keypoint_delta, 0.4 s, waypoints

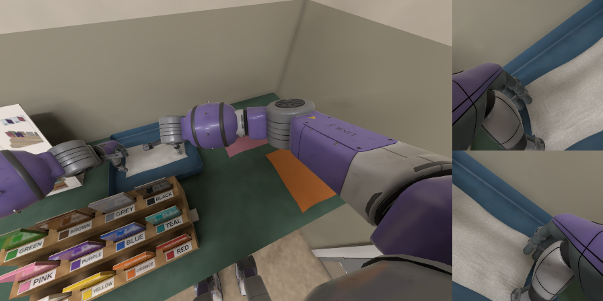R -198 494 374, -1 100 3, -38 -3 92, 53, tips 14 13 124, 22 81 126, 3 80 125, -13 81 122. L -387 493 295, -1 100 3, 39 3 -92, 53, tips 15 -12 124, 22 -81 126, 4 -80 126, -12 -81 122. Base. Head -15 55. Camera 541, 0 82 57, 100 0 0

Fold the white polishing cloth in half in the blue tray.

R499502500498498503500500494t500500500i499500500m500500500r500500500 L501501502500500501503502493t501499500i501499501m500500500r500500500 B500500500 E501500
